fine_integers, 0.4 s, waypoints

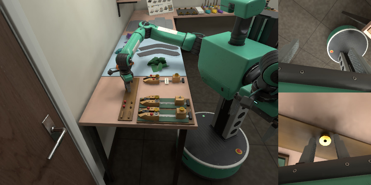R 625 -229 848, 0 1 -100, 4 -100 -1, 39. L 398 399 1058, 0 0 -100, 0 -100 0, 110. Base. Camera 828 599 1492, -25 -74 -63, -93 37 -7
62456,-22947,84786,-31335,-550,2,3916,39847,39892,105822,-31407,-15,41,11000,0,0,0

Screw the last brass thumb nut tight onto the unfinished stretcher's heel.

62441,-22962,85054,-31330,-544,-8,90,39850,39896,105820,-31402,-15,24,11000,-5,7,4
